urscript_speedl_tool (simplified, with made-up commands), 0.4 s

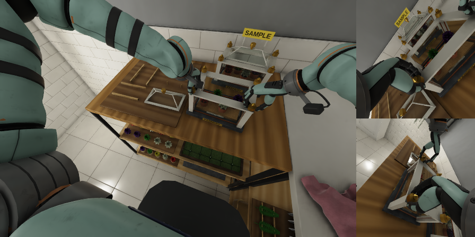R 235 343 267, 2 100 0, -78 2 63, 18, tips 12 25 104, 18 56 105, 3 54 105. L 37 342 362, -1 100 0, -51 -1 -86, 18, tips 14 -24 104, 20 -54 105, 5 -55 105. Base. Head 20 47. Camera 494, -5 83 55, 100 6 0

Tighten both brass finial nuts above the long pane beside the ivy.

right: speedl(in_tool([0.000, 0.000, 0.000, -0.02, 0.02, 1.72]), a=5)
right: rq_move(248)
right: set_thumb([0.003, 0.009, -0.001])
right: set_index([-0.002, -0.008, -0.002])
right: set_middle([0.000, -0.006, -0.001])
left: speedl(in_tool([0.000, -0.001, 0.001, -0.01, -0.03, 1.70]), a=5)
left: rq_move(248)
left: set_thumb([-0.003, -0.001, 0.001])
left: set_index([0.000, 0.005, -0.001])
left: set_middle([0.000, 0.007, -0.002])
set_base([0.000, 0.000, 0.000])
set_head([0.00, 0.00])
